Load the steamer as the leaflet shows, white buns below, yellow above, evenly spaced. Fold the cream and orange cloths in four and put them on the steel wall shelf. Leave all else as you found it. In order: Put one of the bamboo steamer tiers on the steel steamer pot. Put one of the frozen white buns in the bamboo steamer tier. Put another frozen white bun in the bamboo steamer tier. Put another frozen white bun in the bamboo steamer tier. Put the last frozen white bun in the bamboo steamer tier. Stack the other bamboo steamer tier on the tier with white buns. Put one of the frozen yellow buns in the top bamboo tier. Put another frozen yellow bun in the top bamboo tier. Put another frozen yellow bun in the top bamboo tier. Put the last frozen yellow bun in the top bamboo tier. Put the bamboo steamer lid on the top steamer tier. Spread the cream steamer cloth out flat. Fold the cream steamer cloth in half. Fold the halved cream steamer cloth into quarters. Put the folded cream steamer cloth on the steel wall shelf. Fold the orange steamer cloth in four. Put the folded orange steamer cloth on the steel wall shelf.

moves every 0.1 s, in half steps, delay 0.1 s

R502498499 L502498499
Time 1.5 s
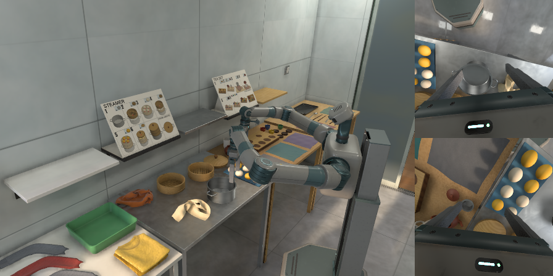C524 R567753774500600500468500405128e646697804 L540737647500600500468500405128e563682566

B501502499
B503508496
B506517491
B510525486
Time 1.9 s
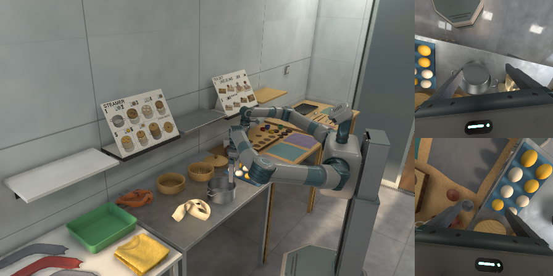C524 R567753774500600500467500406128e646697802 L538737647500600500467499406128e559682565

B513533482
B516540479
B519546476
B522551472
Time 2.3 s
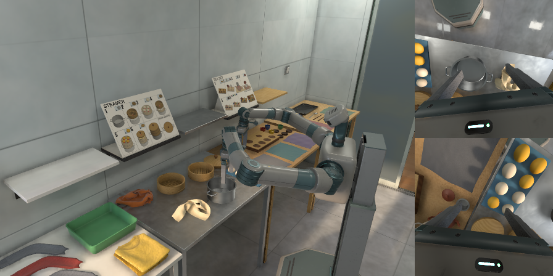C524 R563753769500600500462500408128e644697795 L528737644500600500462500407128e548682562

B523556469
B525560467
B526563466
B527564465
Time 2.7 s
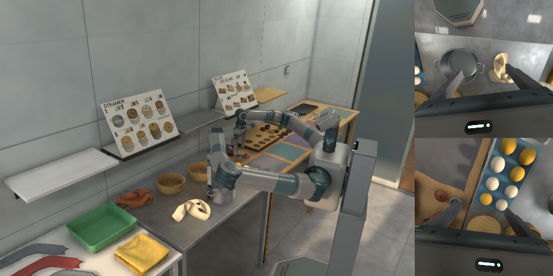C524 R557753761500600500453500412128e640697780 L510737640500600500453500411128e523682557

B527565465
B527564465
B526563466
B525560468
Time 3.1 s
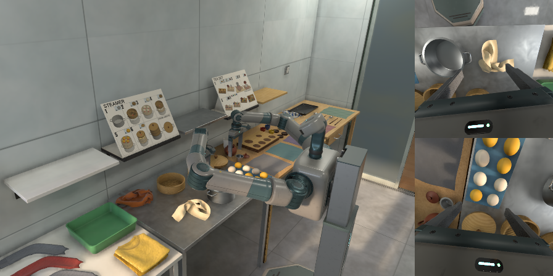C524 R549753753500600500444500417128e634697763 L489737638500600500444500417128e494682554

B524557469
B522552471
B519547475
B516540479
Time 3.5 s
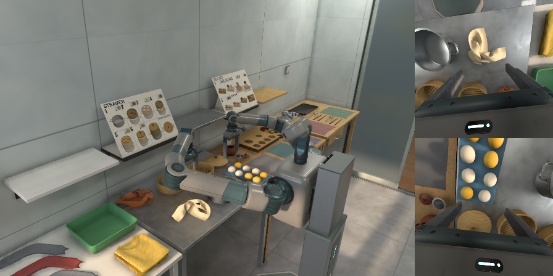C524 R540753746500600500436500423128e625697746 L469738637500600500436500423128e462682553

B513533482
B510525486
B507518490
B504510495
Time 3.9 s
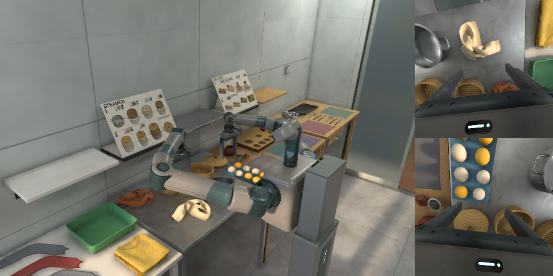C524 R537753743500600500433500426128e622697740 L461737637500600500433500425128e452682554

hold
hold
hold
hold
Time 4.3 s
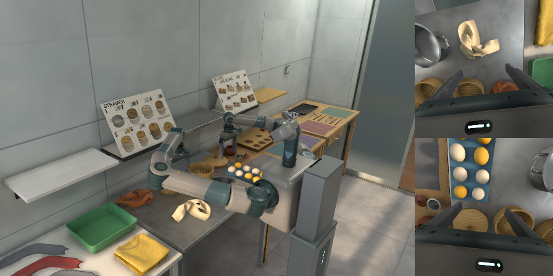C524 R537753743500600500433500426128e621697739 L461737638500600500433500426128e449682554

hold
hold
hold
hold
R490502495503506503460
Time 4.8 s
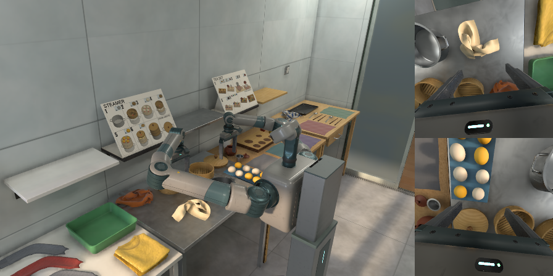C524 R536753743500600500433500426128e621697739 L461737638500600500433500426128e449682554

R476508489506514505460
R459514482511524507460
R447518479514530510460
R442520476516534512460
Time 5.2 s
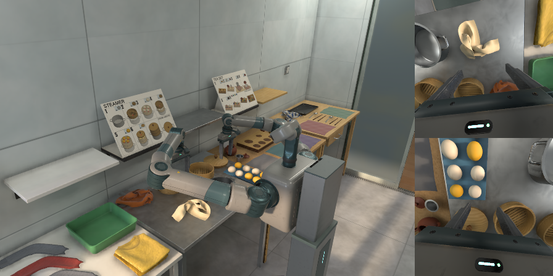C524 R531755741498600504426501433061e618698739 L461737638500600500433500426128e449682554

R440520475516536512500
R440522475516536512500
R440522477516536512500
R446528481516534512500
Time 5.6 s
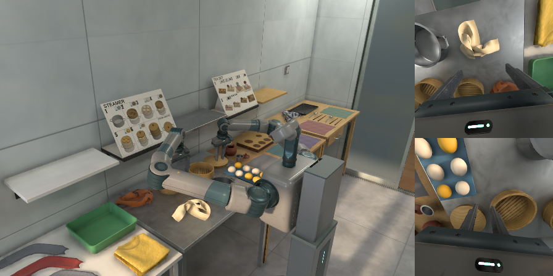C524 R521759738493599515413502450036e611699737 L461737638500600500433500426128e449682554

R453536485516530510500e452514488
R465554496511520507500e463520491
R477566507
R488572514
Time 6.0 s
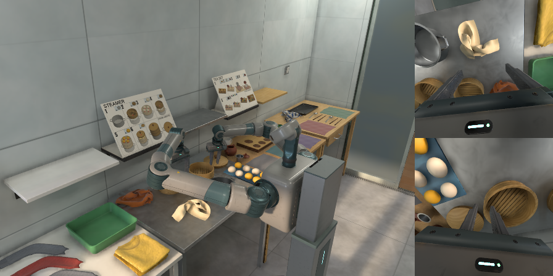C524 R513766736492597524406501465036e603701735 L460737638500600500433500426128e449682554

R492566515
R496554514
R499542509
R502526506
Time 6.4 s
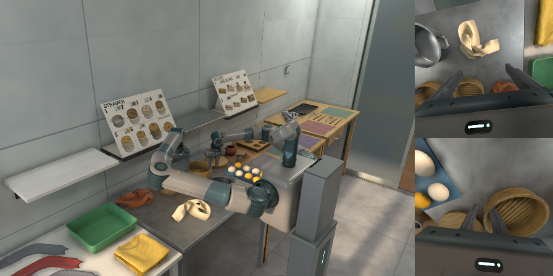C524 R511778739491597524406500466036e601707735 L461737638500600500433500426128e449682554

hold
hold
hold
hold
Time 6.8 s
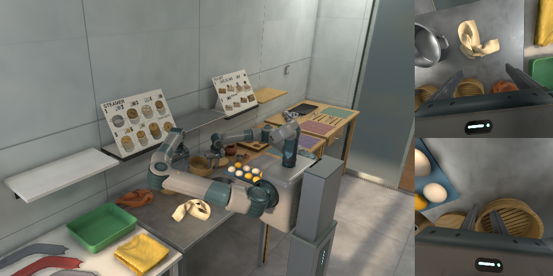C524 R511780739491597525406500466036e601709735 L460737638500600500433500426128e449682554

R502498499500504500500
R503498501500510500500
R499498504500516500500
R498498507500520500500
R497498509500524500500
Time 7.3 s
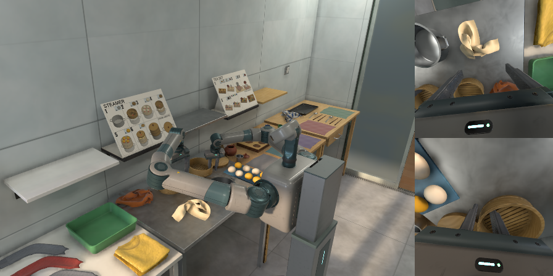C524 R510780740493597525404500474036e600710735 L461737638500600500433500426128e449682554

R497496509500526500500
R499496509500526500500
R499496509500524500500
R497498509500524500500
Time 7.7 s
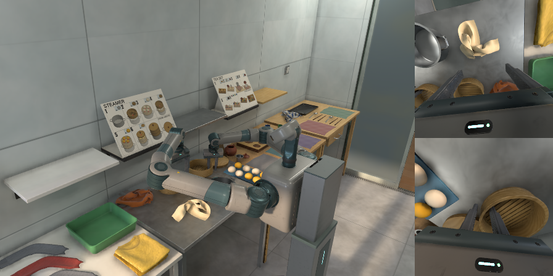C524 R510780742497597525401500487036e597710734 L460737638500600500433500426128e449682554

R496498508500524500500
R498498507500522500500e479496492
R500498506500520500500
R500498506500516500500
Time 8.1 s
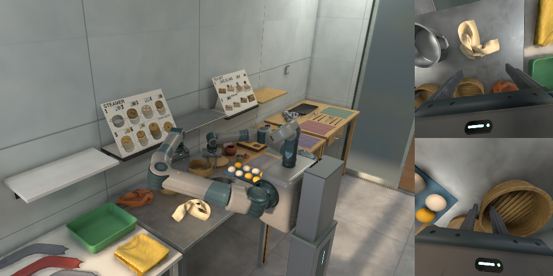C524 R509780743501597525400500501036e594710733 L460737638500600500433500426128e449682554

R499498503500512500500
R501498502500508500500
hold
R502498499
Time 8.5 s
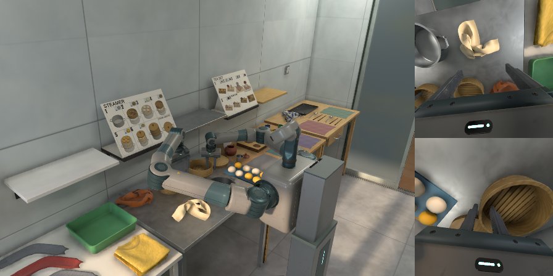C524 R509780744503597525400500509036e592710732 L460737638500600500433500426128e449682554

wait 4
R503496497
hold
hold
hold
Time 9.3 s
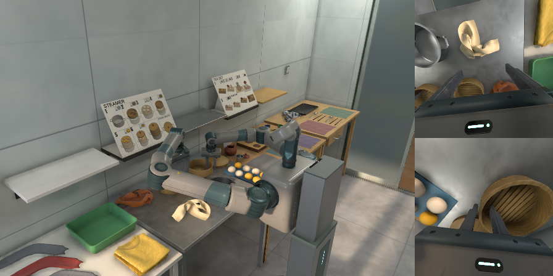C524 R509780744503597525400500509036e592710732 L461737638500600500433500426128e449682554

hold
R507498496503500501500
R512498492
R515498489
R515498487
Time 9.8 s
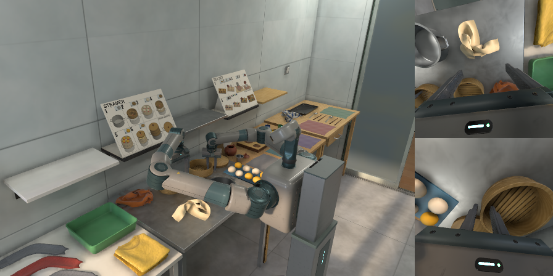C524 R510780743502596526400500509036e593709732 L460737638500600500433500426128e449682554

hold
hold
hold
hold
R502498499500500500464
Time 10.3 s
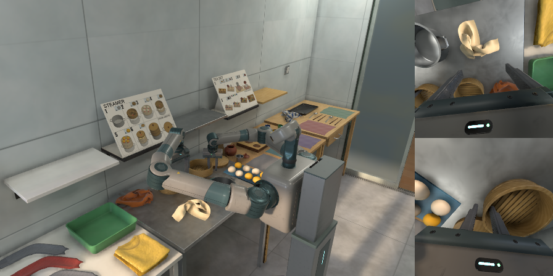C524 R511780742502596526400500509036e595710733 L460737638500600500433500426128e449682554

hold
hold
hold
hold
hold
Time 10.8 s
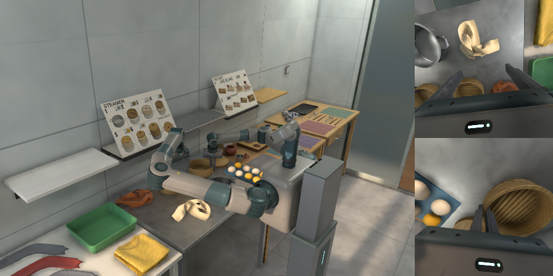C524 R511780742502596526400500509008e595710733 L460737638500600500433500426128e449682554

R503482495
R505462488
R508436479
R513420469
R519416460
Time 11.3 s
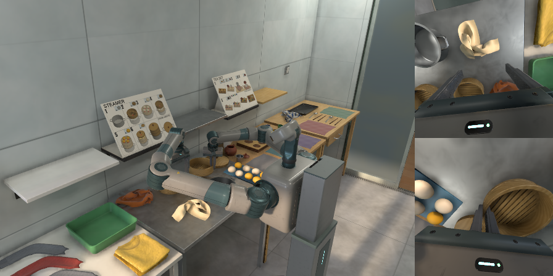C524 R512775740502597526400500509008e595707733 L460737638500600500433500426128e449682554

R523418453e506456500
R524422449
R526424443
R529432438
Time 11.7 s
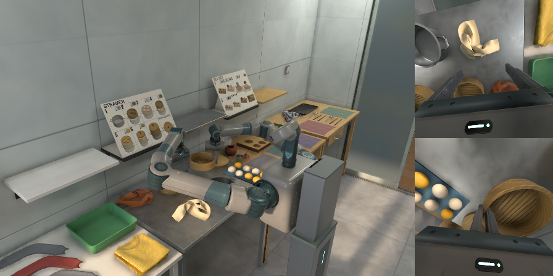C524 R515761733502596526400500509008e597700733 L461737638500600500433500426128e449682554

R531440432e505456496
R535454426e509446495
R539470418e507456496
R542484413e501474496
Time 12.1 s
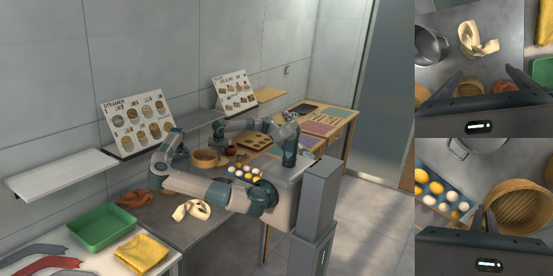C524 R520751722502596527400500509008e599692733 L460737638500600500433500426128e449682554

R542492413e498474494
R542496413e497462490
R541498411e493466490
R541498411e486478490
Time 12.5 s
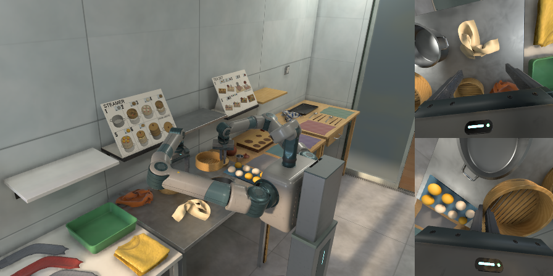C524 R528749705502596527400500509008e599683731 L460737638500600500433500426128e449682554

R541498411e482488491
R542498413e477488488
R542500413e472488486
R541500411e467488483
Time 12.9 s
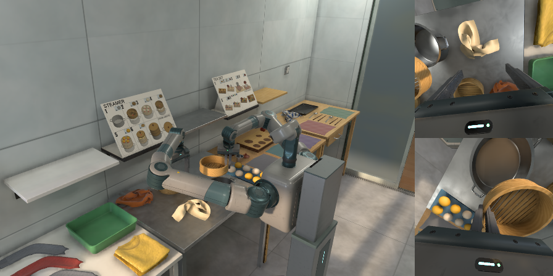C524 R535749690502596527400500509008e595681729 L460737638500600500433500426128e449682554

R540504414e465490482
R536510421e463494482
R533516431e466498486
R527518445
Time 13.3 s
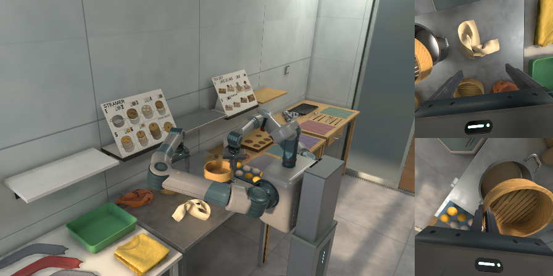C524 R541750677502596527400500509008e590679726 L460737638500600500433500426128e449682554

R521516460
R512510477
R507504489
hold
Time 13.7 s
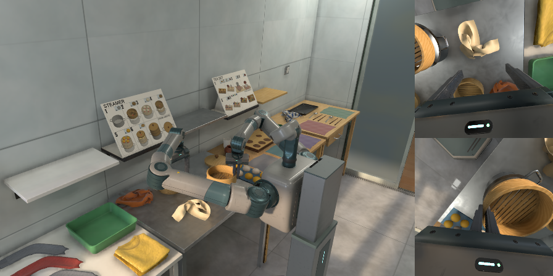C524 R544753669502596526400500509008e585679724 L460737638500600500433500426128e449682554

hold
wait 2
R501502497
R499506498
R502510499499500503500
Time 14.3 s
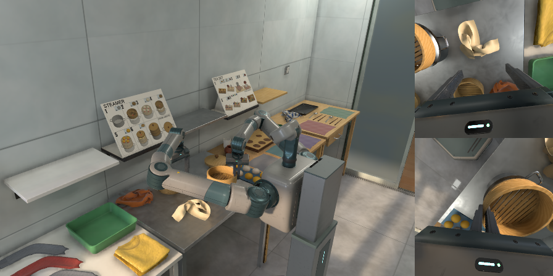C524 R544753669503596526400500509008e585679724 L460737638500600500433500426128e449682554

R502512499
R502512499
R502510499
R502510499
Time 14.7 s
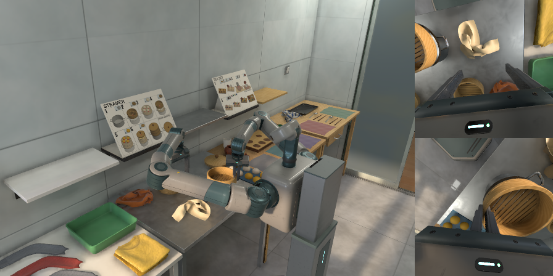C524 R544756669502597525400500509008e585681724 L460737638500600500433500426128e449682554

R502510499
R502510499
R502510499
R502512499
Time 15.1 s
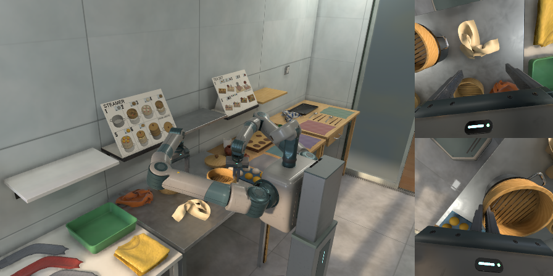C524 R544758669502597526400500509008e584682725 L460737638500600500433500426128e449682554

R502512499
R502512499
R502510499
R502510499
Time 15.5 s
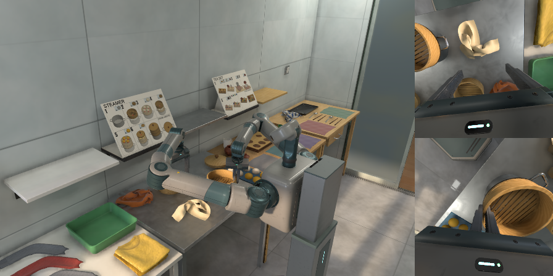C524 R544760669502597526400500509008e584684725 L460737638500600500433500426128e449682554

R502498499
hold
hold
hold
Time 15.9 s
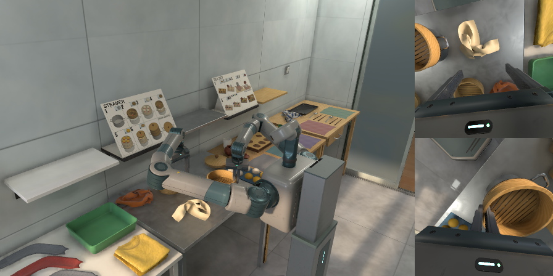C524 R544761669502597526400500509008e583685725 L460737638500600500433500426128e449682554

hold
hold
R502498499500500500522
hold
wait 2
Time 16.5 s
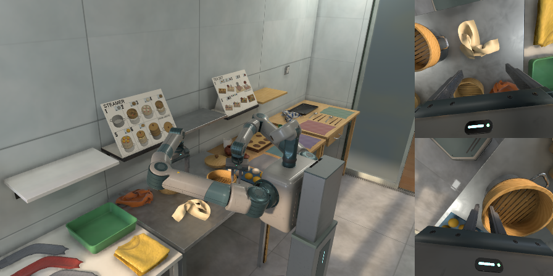C524 R544761669502597526400500509030e583685725 L460737638500600500433500426128e449682554

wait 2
R501474491
R500448485
R500428479e501440483
R502428479e510418478
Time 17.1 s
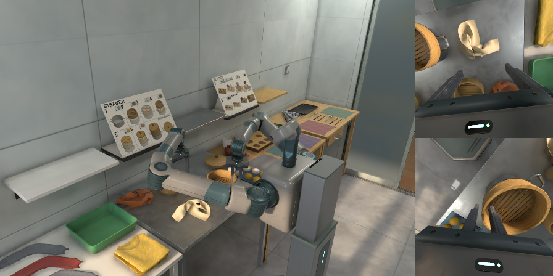C524 R544755667502597526400500509030e583682724 L460737638500600500433500426128e449682554

R502448485e511432482
hold
hold
hold
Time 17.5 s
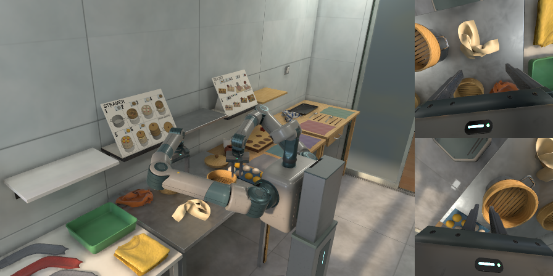C524 R544747665502597526400500509030e584670720 L460737637500600500433500426128e449682554

hold
R510496518496498501540
R518492538494496502500
R529490566490494501500
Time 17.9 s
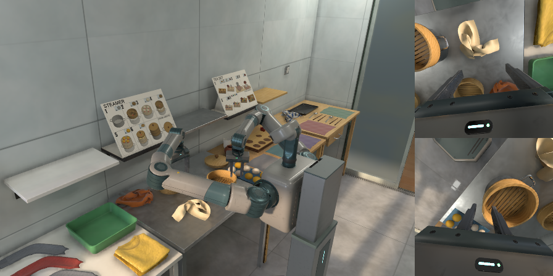C524 R544747667502597525400500508060e585670721 L460737637500600500433500426128e449682554

R537490585487492500500
R541490596485490500500
R540490601485490500500
R534494600485492500500
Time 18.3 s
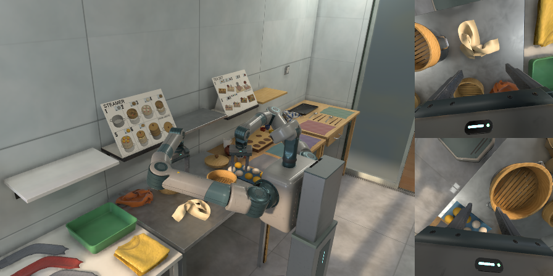C524 R550746681500599517400500503070e604676731 L461737638500600500433500426128e449682554

R526502603487492500500
R518512603490494501500
R512520605492494501500
R510524604494494500500
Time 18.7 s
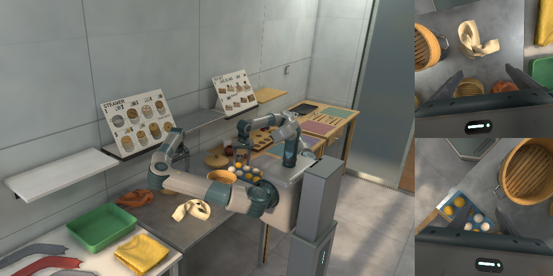C524 R554747700499600508400499498070e626684737 L461737638500600500433500426128e449682554

R508524604494494500500
R507524603494494500500e545528505
R507526601494494500500
R506542592494494500500
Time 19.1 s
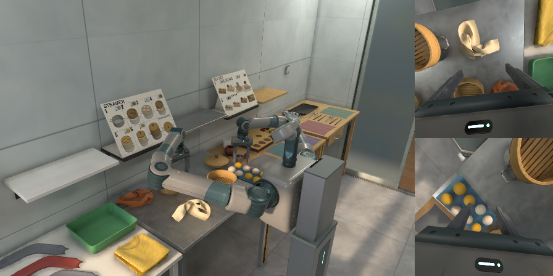C524 R556751718499600503400500494070e637691739 L461737638500600500433500426128e449682554

R504558580496494499500
R504572553
R500574527
R500566506
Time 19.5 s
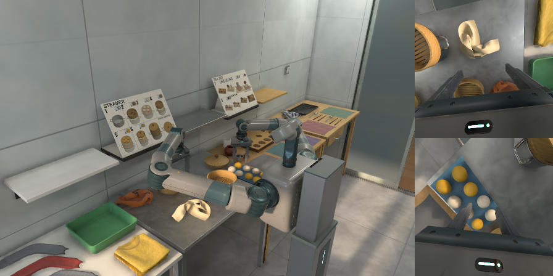C524 R557763732500600499400500491070e641699739 L461737638500600500433500426128e449682554

R500552500
R501530497
R501514497
hold
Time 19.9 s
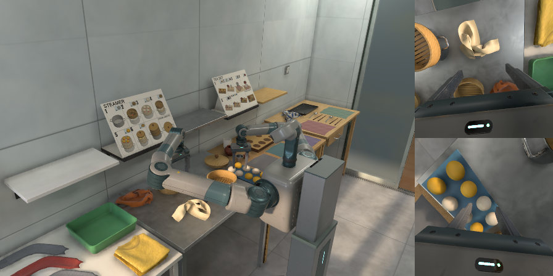C524 R556770732500600500400500491070e641702740 L461737638500600500433500426128e449682554

hold
hold
R501506497
R501518497
R501532497
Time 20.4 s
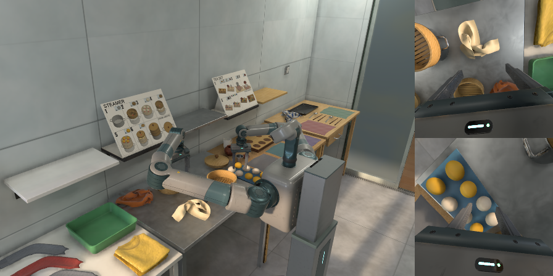C524 R557771732500600500400500491070e642702740 L461737638500600500433500426128e449682554

R499542498e490516501
R499546496498500501500e492512501
R499546496e490516501
R499538496
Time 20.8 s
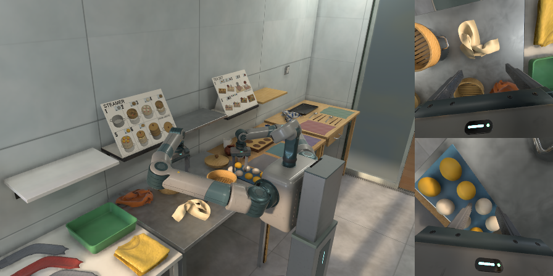C524 R556779732500600500400500491070e641704740 L461737638500600500433500426128e449682554

R499526498
hold
hold
hold
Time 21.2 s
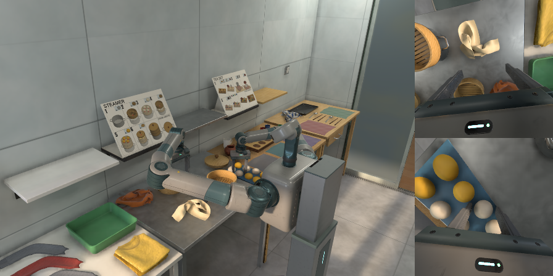C524 R556784732500600499400500491070e641707740 L461737638500600500433500426128e449682554

R501498497
hold
R501498497500500500497
R501498497500500500496
R501498497500500500497
hold
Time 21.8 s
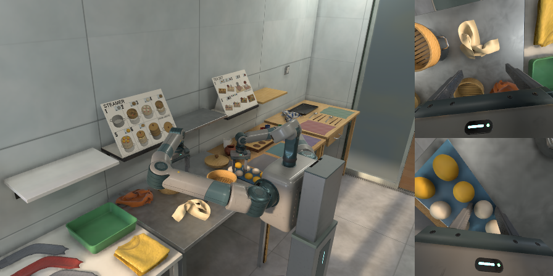C524 R556784731500600499400500491066e641707740 L461737638500600500433500426128e449682554

R500498500502500499497
hold
R499498498500500500497
R501498497
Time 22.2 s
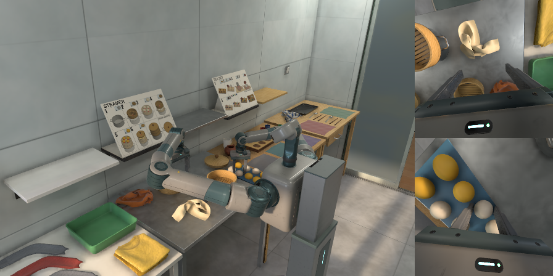C524 R556784732500600500400500491061e641707740 L461737638500600500433500426128e449682554

R501498497500500500497
hold
R501498497500500500497
hold
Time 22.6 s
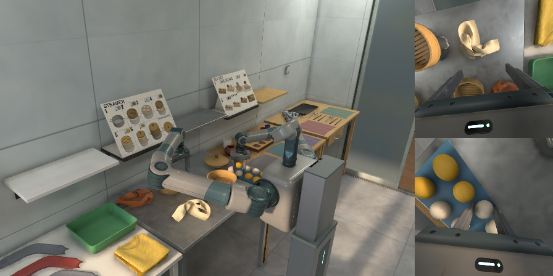C524 R556784731500600500400500491054e641707740 L461737638500600500433500426128e449682554

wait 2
R501478497500500500497
R499454498502500499496
R499426496502500499508
R497408490
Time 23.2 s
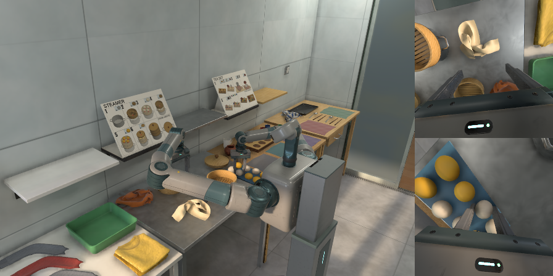C524 R556781731500600500400500491051e641706740 L461737638500600500433500426128e449682554

R493400479500500500508
R487400466e476452497
R481406452
R476412443
